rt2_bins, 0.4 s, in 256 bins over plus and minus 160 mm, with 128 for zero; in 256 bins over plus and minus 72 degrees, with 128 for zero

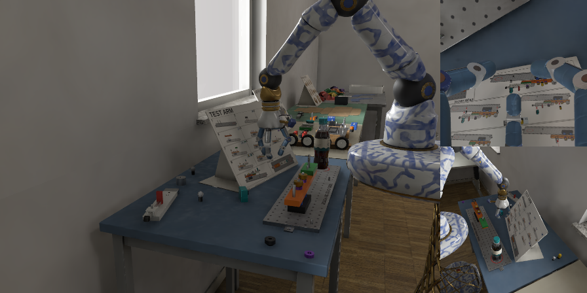R 474 49 124, -3 -3 -100, 84 54 -4, 42, tips 0 -30 145, 25 14 145, -25 14 145. Base. Camera 154 1239 445, 38 -89 -24, -92 -39 -2

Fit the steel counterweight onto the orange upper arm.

0 129 128 128 128 128 130 165 128 125 129 131 130 129 125 130 129 128 128 128
